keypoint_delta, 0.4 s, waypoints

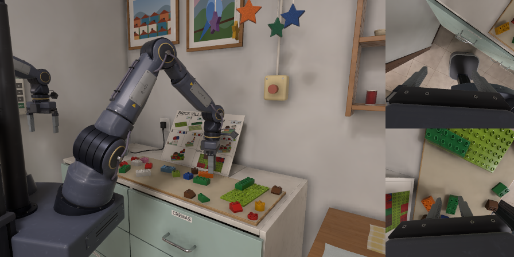R 79 326 960, 0 100 0, -24 0 -97, 40. L -646 188 1061, 0 100 0, 98 0 -21, 110. Base. Camera 400, 0 17 99, 100 0 0

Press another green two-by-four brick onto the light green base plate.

R458514504517500493483500507 L500500499500500501500501501 B500500501
